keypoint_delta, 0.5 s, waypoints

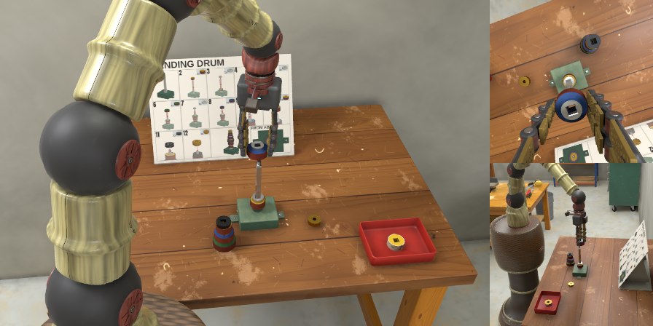R 37 747 962, 0 100 0, -99 0 17, 48. Camera 1783, 1 64 77, 100 -1 0

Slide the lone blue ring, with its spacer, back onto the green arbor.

R504578494492500501510500498
